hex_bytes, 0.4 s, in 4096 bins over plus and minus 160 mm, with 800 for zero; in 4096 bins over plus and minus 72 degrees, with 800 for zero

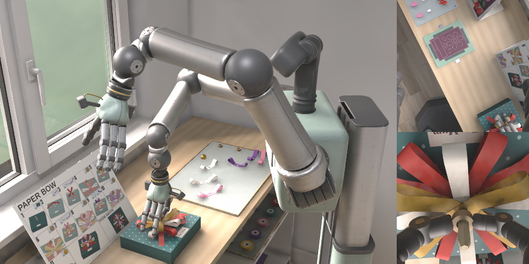R -136 1082 1488, -2 100 -2, -45 -2 -89, 16, tips 0 -18 129, 23 83 143, 0 16 131, -23 82 143. L -250 617 1121, -37 90 -23, -52 0 85, 126, tips 0 76 145, 23 -74 147, 0 -74 147, -23 -74 147. Base. Camera 1167, 0 45 89, 100 1 0

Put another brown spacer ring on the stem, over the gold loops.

8087F784D800800800FD3800800800800800800800800800800800800800800800800800800000800800800800800800800800800800800800800800800
